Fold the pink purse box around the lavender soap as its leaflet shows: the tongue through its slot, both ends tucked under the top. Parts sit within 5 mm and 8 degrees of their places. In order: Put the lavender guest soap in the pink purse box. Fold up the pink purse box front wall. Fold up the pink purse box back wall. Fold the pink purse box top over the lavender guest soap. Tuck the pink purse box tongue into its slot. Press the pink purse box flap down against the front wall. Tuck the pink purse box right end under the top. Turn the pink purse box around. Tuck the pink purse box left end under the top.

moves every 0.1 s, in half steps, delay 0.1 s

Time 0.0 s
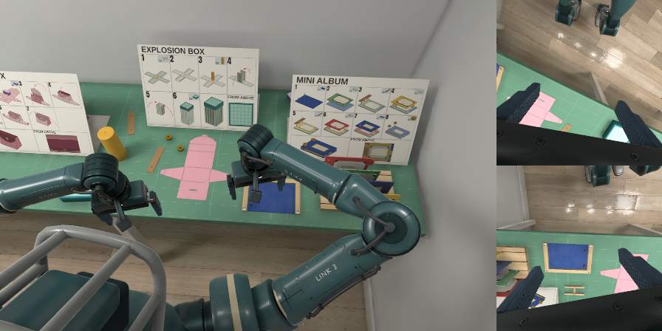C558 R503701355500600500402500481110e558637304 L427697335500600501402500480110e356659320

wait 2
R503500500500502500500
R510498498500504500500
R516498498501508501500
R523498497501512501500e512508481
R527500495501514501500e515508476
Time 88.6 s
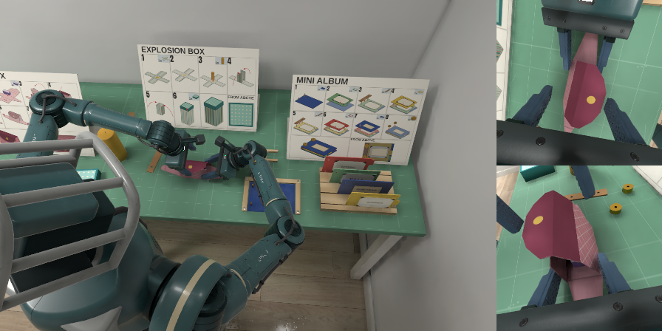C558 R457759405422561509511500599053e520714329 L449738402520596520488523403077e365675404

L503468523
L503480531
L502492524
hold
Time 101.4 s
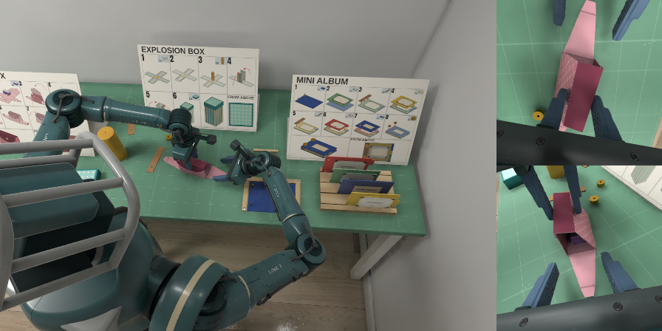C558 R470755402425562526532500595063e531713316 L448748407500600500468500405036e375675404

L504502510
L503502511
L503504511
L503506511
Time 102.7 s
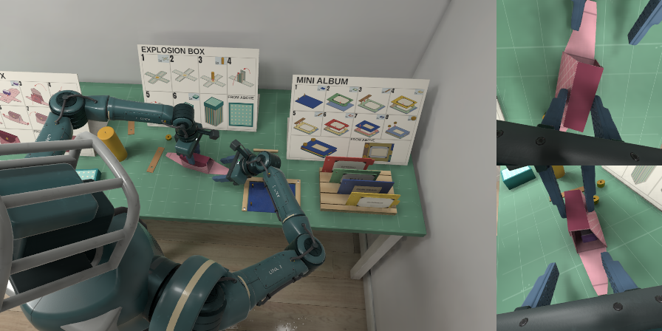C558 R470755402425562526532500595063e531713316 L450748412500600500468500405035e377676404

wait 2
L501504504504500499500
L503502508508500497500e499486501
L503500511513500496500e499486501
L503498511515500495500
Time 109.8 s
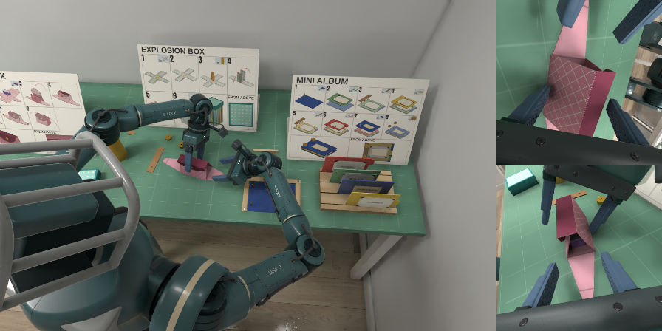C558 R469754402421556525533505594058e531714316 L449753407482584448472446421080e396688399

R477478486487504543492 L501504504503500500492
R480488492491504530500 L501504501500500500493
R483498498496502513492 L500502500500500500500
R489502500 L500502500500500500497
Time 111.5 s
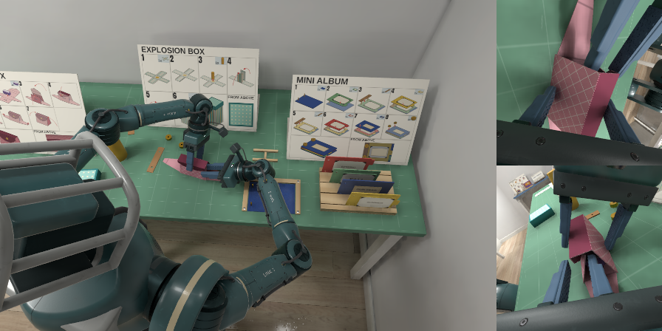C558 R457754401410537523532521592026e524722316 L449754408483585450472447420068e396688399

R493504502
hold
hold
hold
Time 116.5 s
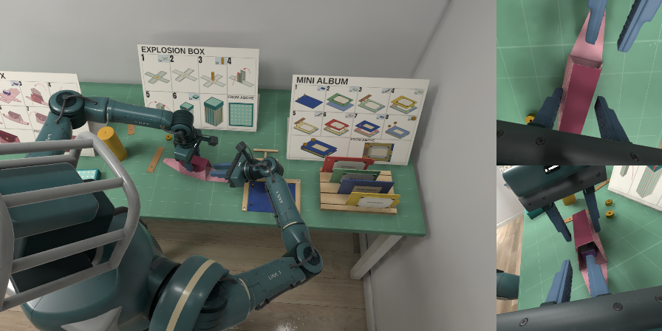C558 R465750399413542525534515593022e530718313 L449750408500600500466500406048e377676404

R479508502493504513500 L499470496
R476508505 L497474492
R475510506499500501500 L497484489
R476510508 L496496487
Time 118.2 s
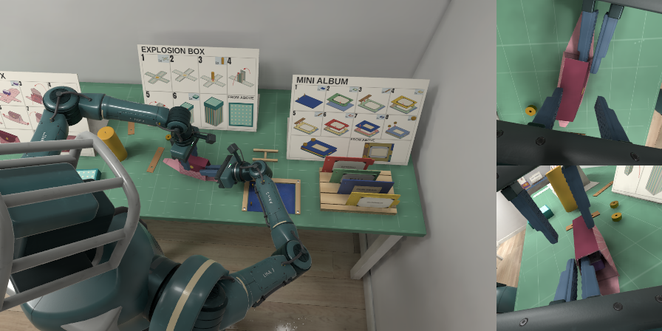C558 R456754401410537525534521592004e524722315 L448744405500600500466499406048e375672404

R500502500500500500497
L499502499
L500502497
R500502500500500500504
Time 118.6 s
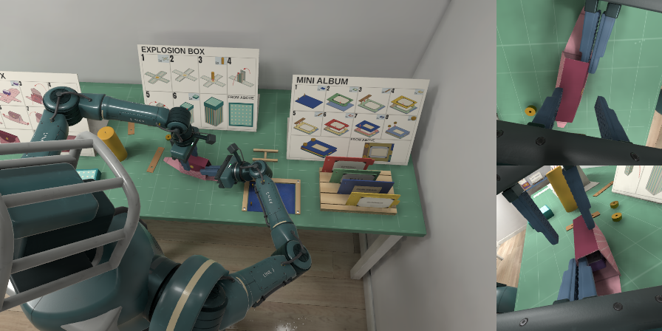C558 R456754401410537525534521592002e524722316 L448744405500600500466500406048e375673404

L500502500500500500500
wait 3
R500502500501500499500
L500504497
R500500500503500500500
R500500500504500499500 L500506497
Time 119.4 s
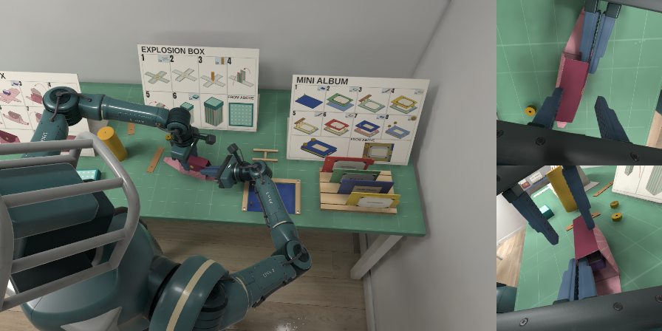C558 R456754401410537525534521592002e524722315 L448744405500600500466500406048e375673404

hold
L500506497
hold
R500500500 L500506497
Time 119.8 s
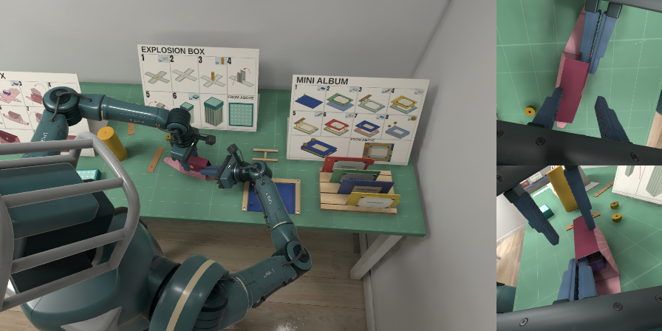C558 R456754401411537525534519592002e524722315 L448745405500600501466501406048e375673404

hold
hold
R500500500503500500500
hold
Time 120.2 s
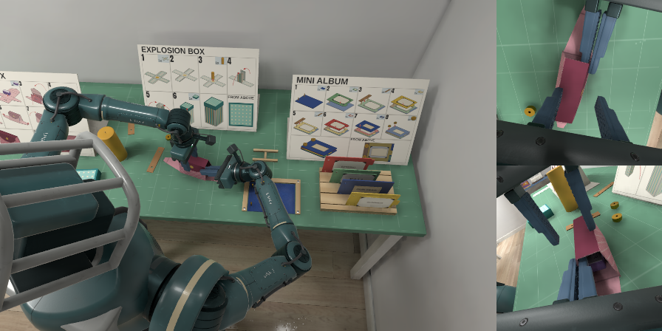C558 R456754401411537525534519592002e524722315 L448745405500600501466501406048e375673404

R500500500504500499500 L499504496
R500500500504500499500
R500500500504500499500 L499504496
R500500500504500499500 L499506496
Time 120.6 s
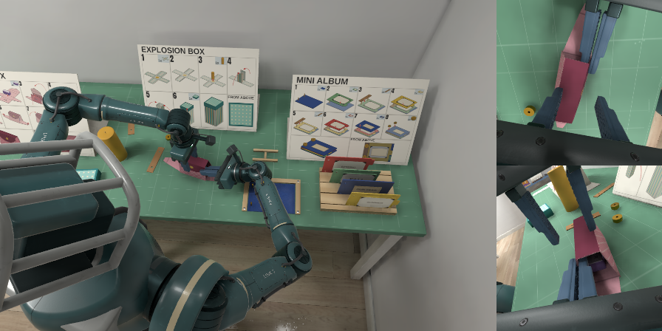C558 R456754401411537526534517593002e524723315 L448745404500600501466501406048e375673404

R500500500504500499500 L499506496
hold
hold
R500500500501502499518 L499500496
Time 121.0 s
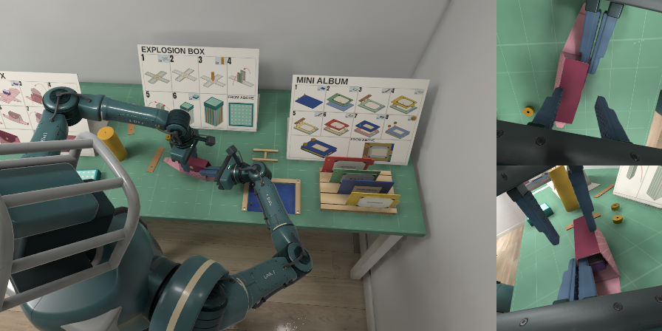C558 R456754401411537526534515593002e524723314 L448745404500600501466501406048e375673404

L499496496
R500502500500500500500 L500494500
L500492503
L500492503
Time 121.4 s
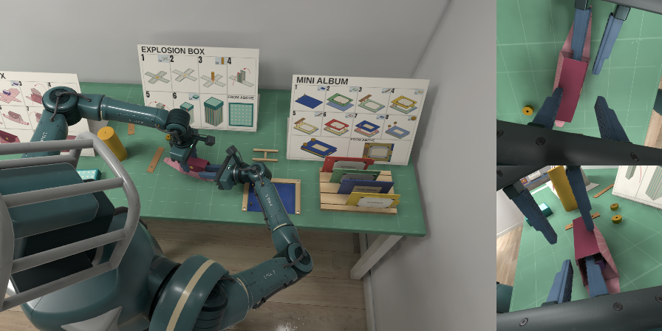C558 R456754401411537527534515593020e525723314 L447744404500600500466500406048e375673404

L501494501
hold
hold
hold
R511494497500500500493 L502500507500502500493
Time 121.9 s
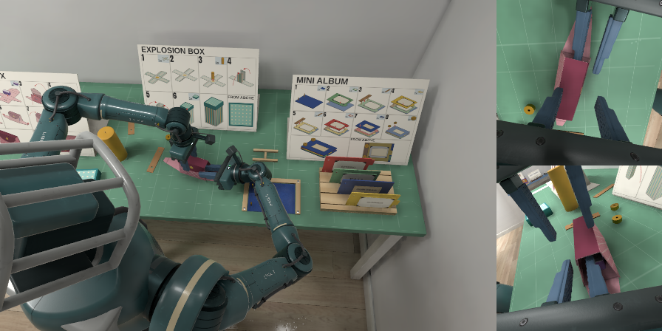C558 R456754401411537527534515593020e524723314 L447743404500600500466500406048e375672404

R524490492 L505502515
R534486491 L507504518
R538486489496502501500 L506506517500502500500
R549490492479514502500 L502512510
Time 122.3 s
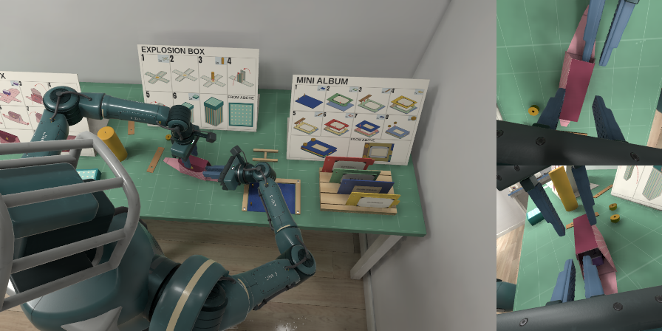C558 R460752399411537527534515593013e527722312 L448743407500600500465500406041e376673404

R558496497456528502500 L500516503
R559500499441538504500 L500518500
R555504498434544506500 L501516501
R544508495429548504500
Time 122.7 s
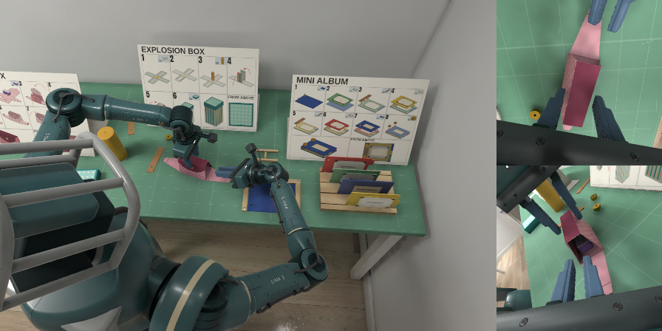C558 R472751398416544532550540577013e534716308 L449746408500600500465500406041e376674404

R532510492424550504500
R525510491422550506500
R524510490424550504500
R521510490432546504500
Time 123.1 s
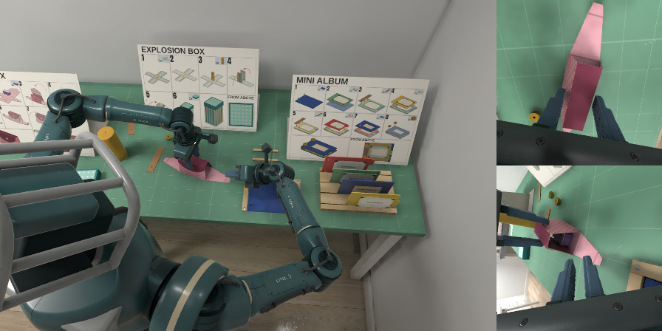C558 R480752397426559533567571524013e539707307 L449748408500600500465500406041e376675404

R520506491443538504500
R511504494465522502500
hold
hold
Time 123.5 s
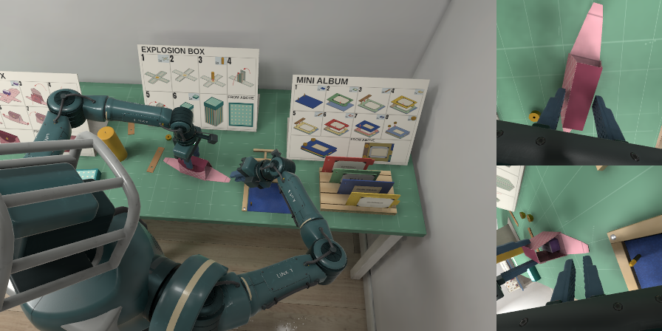C558 R484754395433569526565572476013e541702310 L449748408500600500465500406041e376675404

R500500500
L500500500500500500497
hold
hold
L500500500500500500497
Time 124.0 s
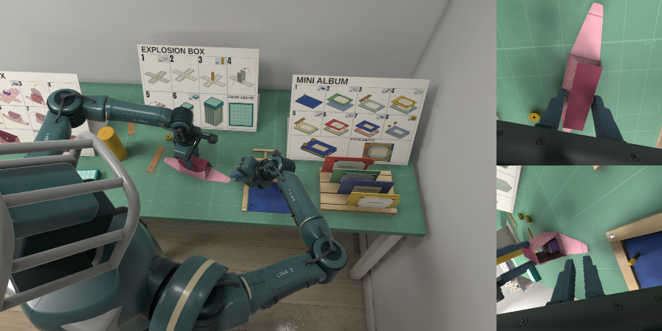C558 R484754395433570526565572475013e541701310 L449748408500600500465500406038e376675404

hold
L500500500500500500497
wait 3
L500492500
Re500500500 L500480500e500482500
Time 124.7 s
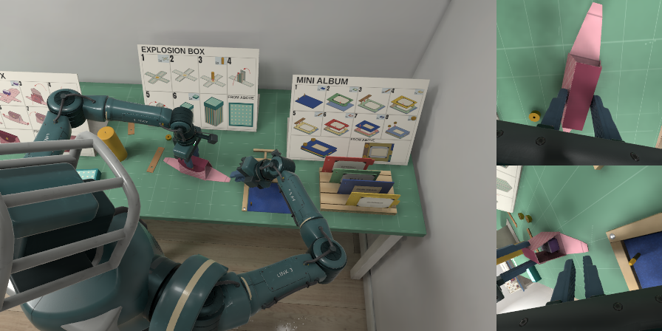C558 R484754395433569526565572475013e541701310 L449747408500600500465500406035e376675404

L501462499
L501450499
R501500501500502500500 L500456500
R503498503 L500472503
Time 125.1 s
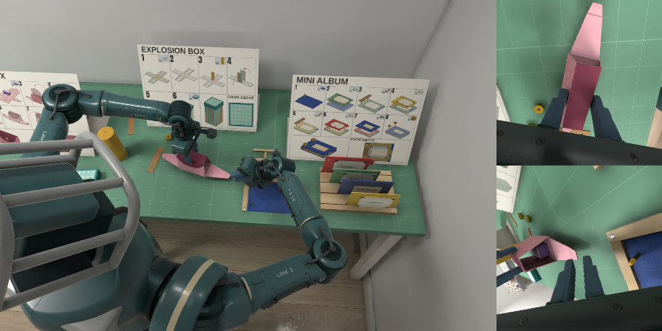C558 R484754395433569526565572475013e541701310 L449739408500600500465500406035e376670404

R503500503 L501486501
hold
R500500500
hold
R497500500
R485500507
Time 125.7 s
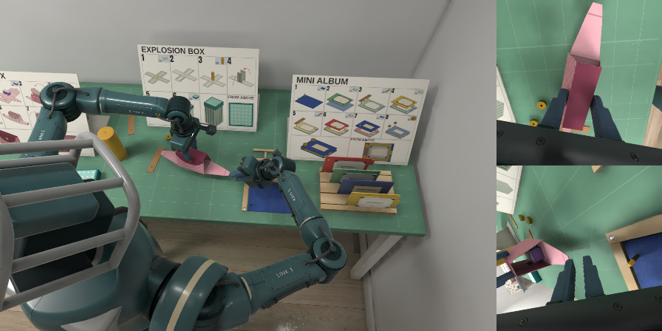C558 R484754395433569526565572475013e541701310 L449736408500600500465500406035e376668404

R469502515
R466500515
R473498510 L500502500
R485496507 L500510500
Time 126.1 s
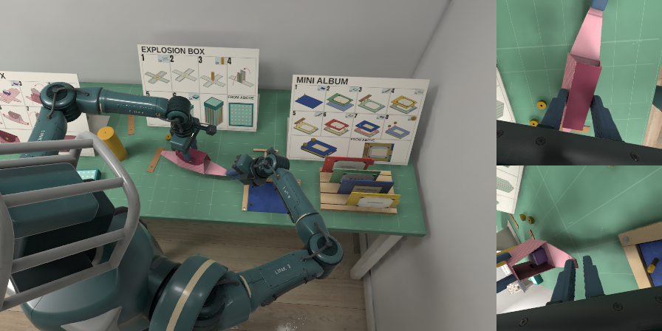C558 R479754398433570526565572475013e539702313 L449737408500600500465500406035e376669404

R492494503 L500522500
R493494504 L500532500
R487492504 L499536499
R482490507 L499536499
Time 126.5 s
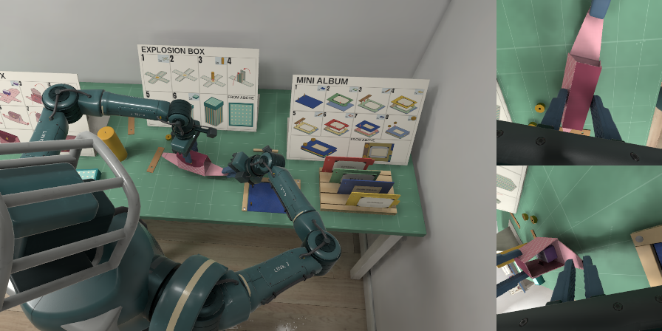C558 R477753399433570526565572475013e538702315 L449741408500600500465500406035e376671404

R475486509501500501500e495490517 L500530500
R471480510504500510500 L500520500
R466474512507500518500 L500510500
R465474513507500521500
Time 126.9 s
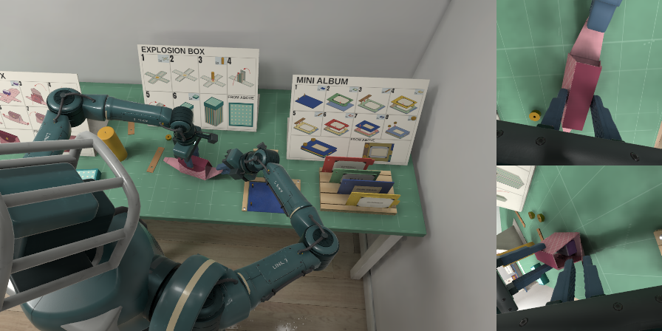C558 R471750401431567527563574476013e537701317 L449747408500600500465500406035e377674404

R465478513507500521500
R469486512507500518500
R476492510506500514500
hold
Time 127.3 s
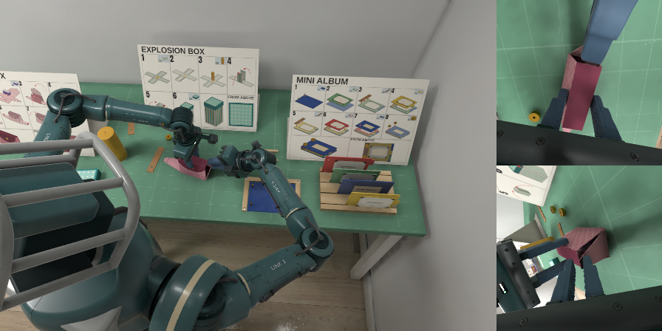C558 R464745404422555530551584480013e535706317 L449748408500600500465500406035e377674404

R503500500500500500500
R525510491496500487500
R542518482491500478500
R549522481490500473500
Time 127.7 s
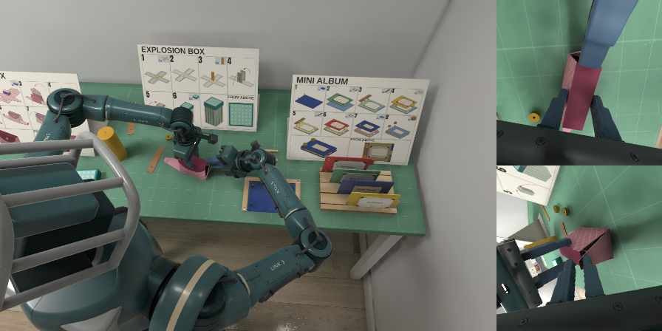C558 R465746403422555530552583480013e535705317 L449748408500600500465500406035e377674404

R549528481491500475500
R552530481493500485500
R553528479497500494500
R535518487
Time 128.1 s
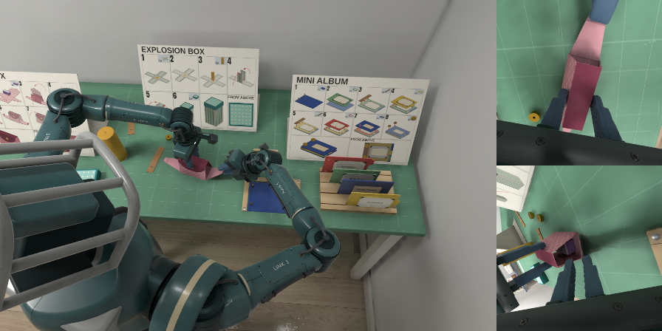C558 R475751399433569526564572475013e539700315 L449748408500600500465500406035e377674404

hold
hold
hold
R493504502
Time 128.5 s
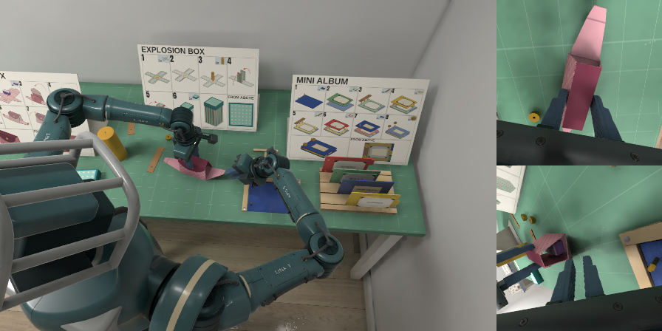C558 R480753397433569526565572475013e540701313 L449748408500600500465500406035e377674404

R487508502500502500500
R483508503
R485502505
R485496505
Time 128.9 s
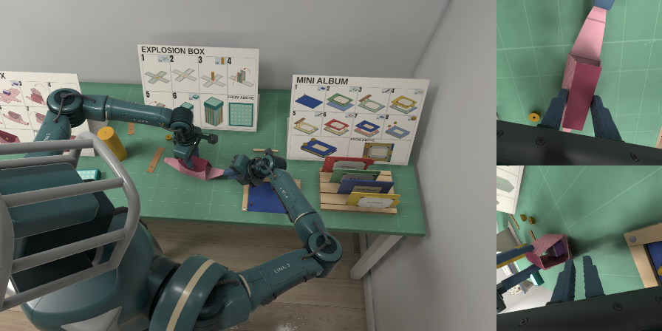C558 R477755398433569527564572475013e539702313 L449748408500600500465500406035e377674404

R483492506
R480490506500500503500
R479488507501500504500
R476490510501500504500
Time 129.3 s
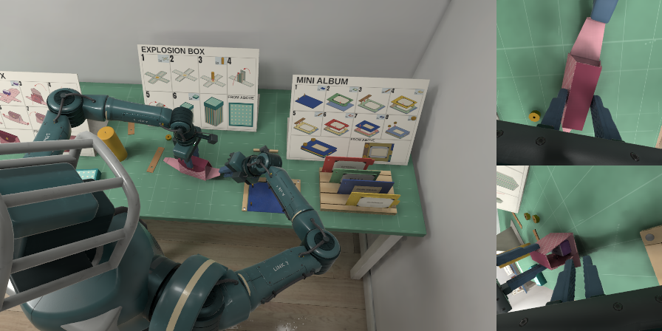C558 R474753399432568527564573475013e538702315 L449748408500600500465500406035e377674404

R472492512502500507500
R473492513503502511500
R472494512506500514500
R472494512507500515500
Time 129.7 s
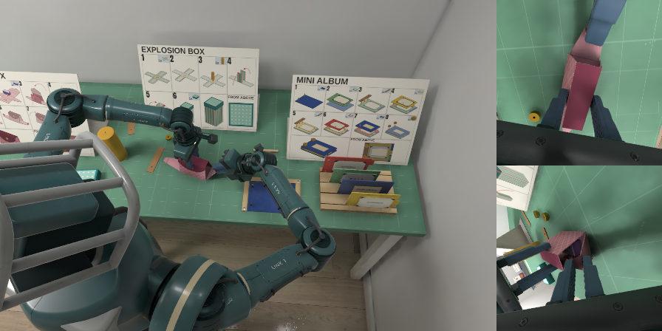C558 R468751402428563529559577476013e536703317 L449748408500600500465500406035e377674404

R473496510507500515500
R478494509506500514500
R482494507504500510500
R486490506
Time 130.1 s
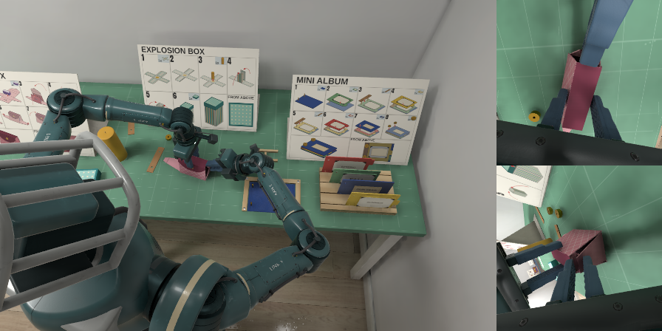C558 R462750404422554531550584480013e533708318 L449748408500600500465500406035e377674404

R490488504
R487490504
R487496504
hold
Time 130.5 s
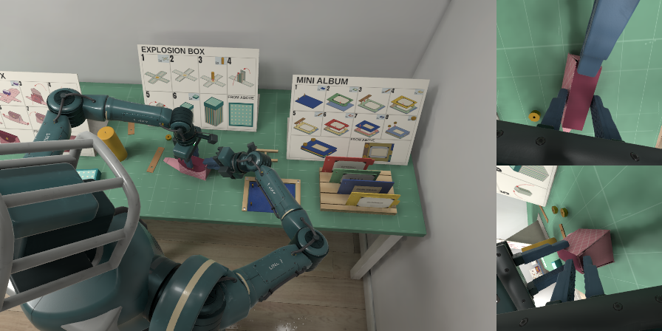C558 R460748405421553532549585481014e533708319 L449748408500600500465500406035e377674404

R496500501
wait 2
R506498497
R515498493497500497500
R538506484496500493500
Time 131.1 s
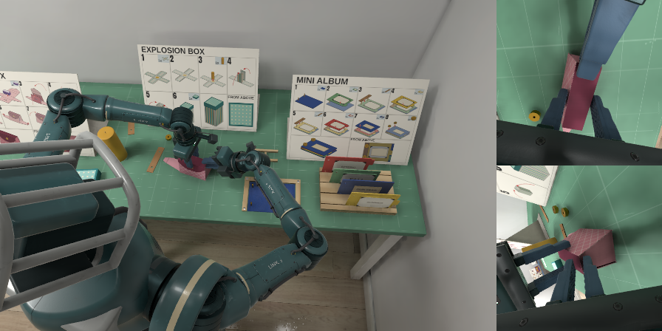C558 R460747405421553532549585481013e533708319 L449748408500600500465500406035e377674404

R558514478496500487500
R574520472494500483500
R580522469493500482500
R573524470493500482500
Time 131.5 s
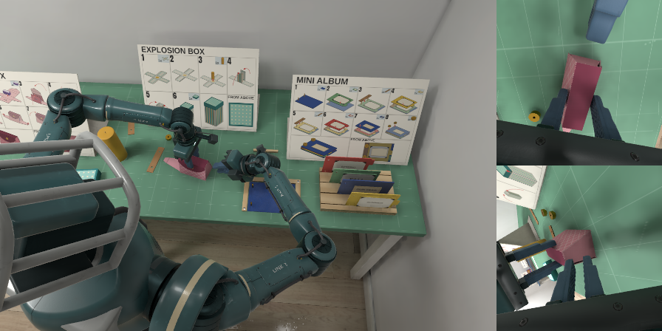C558 R471750400426561530556580478013e537705314 L449748408500600500465500406035e377674404

R562520476493500485500
R535510487
hold
hold
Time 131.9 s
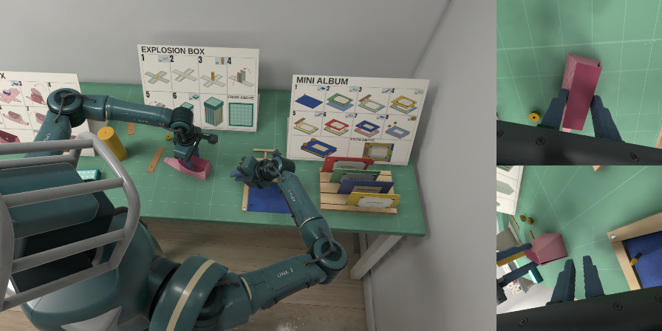C558 R484754395433569527564572474013e541701309 L449748408500600500465500406035e377674404

R500500500
hold
L500492500
L500480500
L501462501
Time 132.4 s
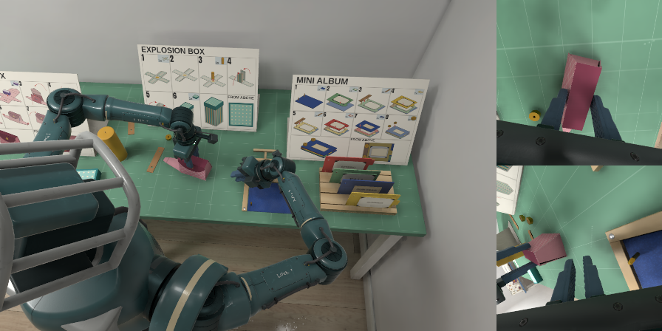C558 R484754395433569527564572474013e541701309 L449746408500600500465500406035e377674404

L501452501500496500500
L500458500500476500500
L500470500500452500500
L501486499500436500500
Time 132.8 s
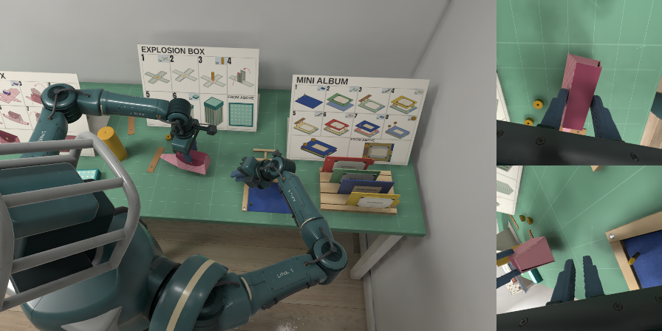C558 R484754395433569527564572474013e541701309 L449738408500600500477500403035e376670404

L500496500501428501500e501486499
L500500500503420500500
R499500499501502499500 L501498501503414500500
L500500500500410500500
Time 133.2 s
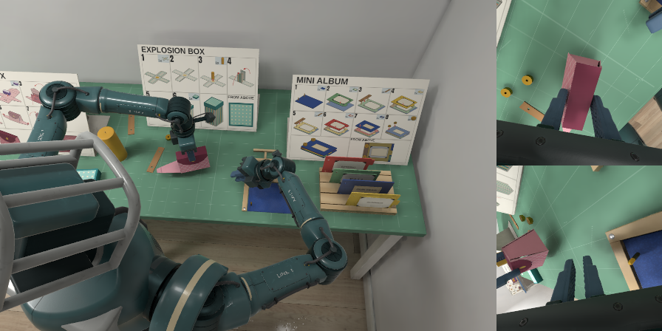C558 R484754395433569527564572474013e541701309 L449737408500600500532500405035e376667404

L500500500500408500500
L500500500501404499500
R500500497 L500500500503402500500
L500500500501400501500
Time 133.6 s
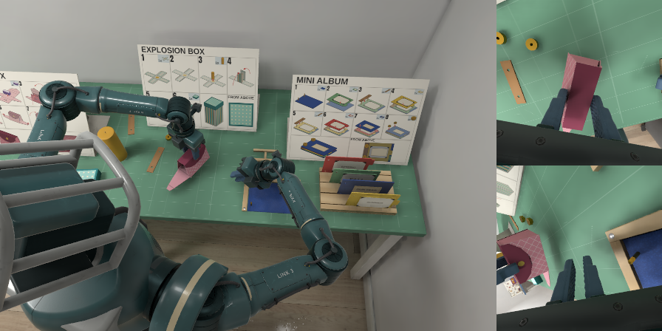C558 R484754395434569528564572474013e542701309 L449737408500600500586500448035e376667404

R499500499500502500500 L503500500500400500500e504488499
L501498501501402499500
L499498501503406500500
L500500500500408500500
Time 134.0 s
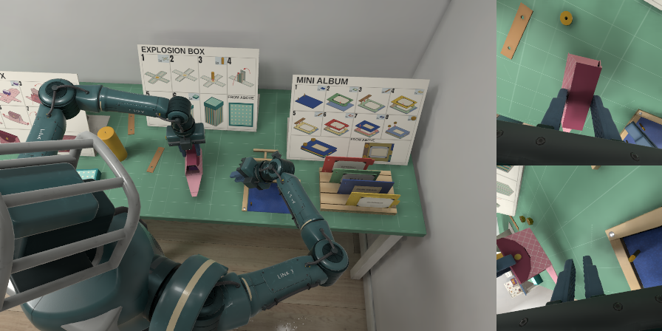C558 R484754395434569528564572473013e542701308 L449737408500600500598500519035e376665404

R501500499 L500500500500412500500
L500500500500418500500
R499500499500502500500 L500500500503424500500
L500500500503430500500
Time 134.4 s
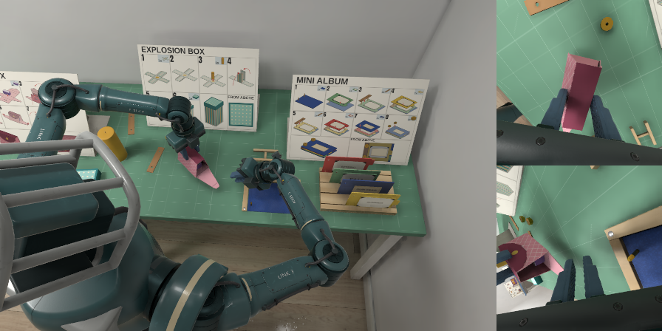C558 R484754394434569528564572473013e542701308 L449737408500600500568500574035e377665404

L500500500500440500500
L500500500500466500500
L500500500500488500500
hold
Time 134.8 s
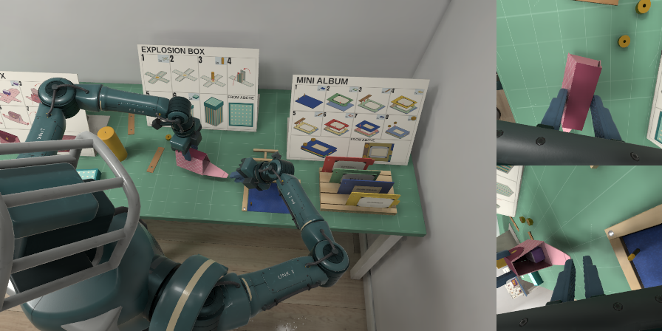C558 R484754394434569529564572473013e542701308 L449737408500600501538499592035e377664403

hold
R482506507499498501500
R465510513
R464506515500498500500
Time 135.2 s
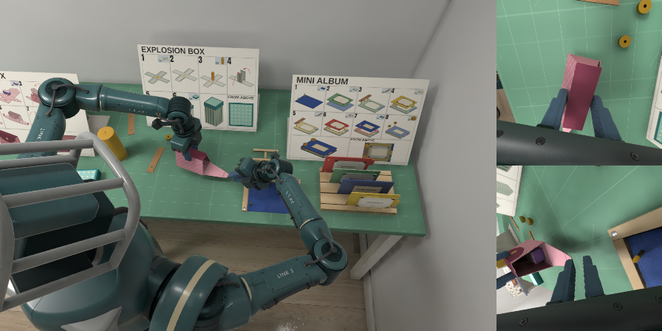C558 R481754395433569528564572473013e541702309 L449737408500600500538500593035e377664404

R472498512
R485492507 L499510499
R492490503 L499522499
R492490503 L500532500
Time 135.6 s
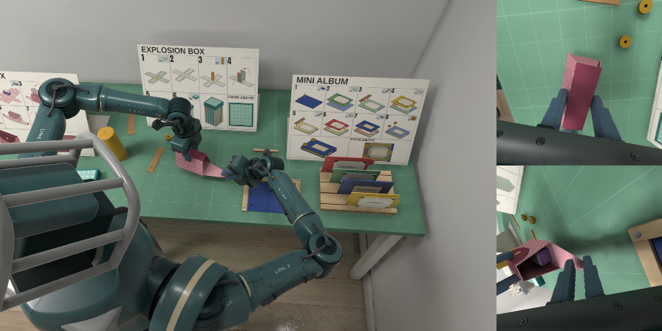C558 R476754398433569528564572473013e539702313 L449738408500600500538500593035e377665404

R487490504 L501536501
R482490507 L500536500
R476486510 L499530499e506508500
R471480513503500508500e493498513 L500520500
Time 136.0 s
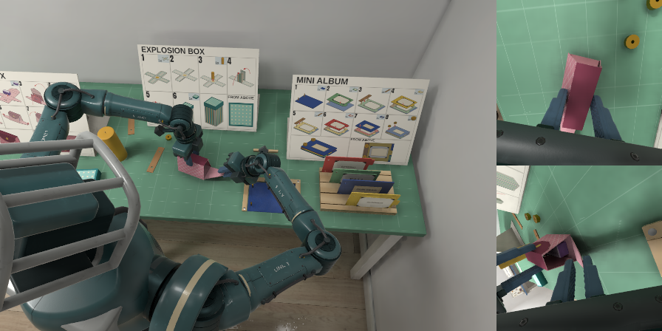C558 R473752399433569528564572473013e539701315 L449746408500600500538500593035e378668404

R468474513507500518500 L500510500
R465474513509500522500
R465480513507500521500
R469486515507500518500
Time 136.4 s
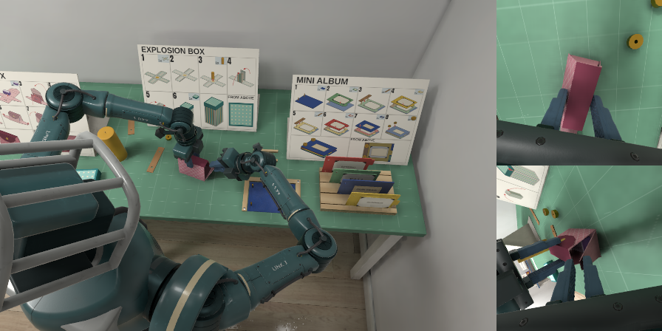C558 R466747402425559531554581477013e537703316 L449748408500600500538500593035e378669404

R476490510506500514500
hold
R503500500500500497500
R524510492496500487500
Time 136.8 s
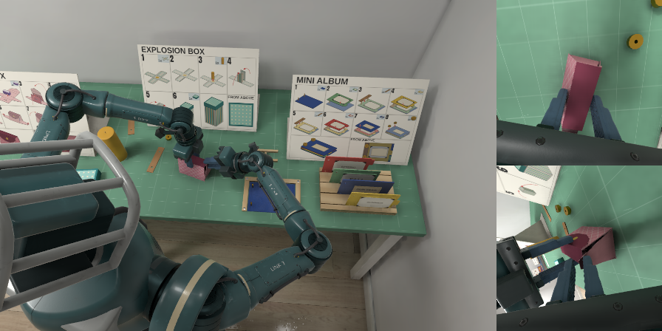C558 R462745403421552533548585480013e534707317 L449748408500600500538500593035e378669404

R542518482491500478500
R549524478490500473500
R548526479490500476500
R552528481493500485500
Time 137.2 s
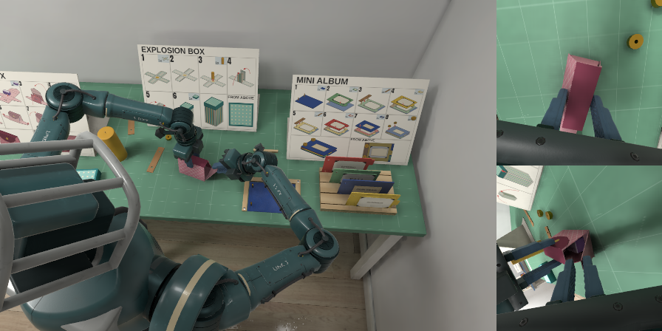C558 R470749400431566529561575475013e538702316 L449748408500600500538500593035e378669404

R552528478497500494500
R534518485
R511506494
R501500501
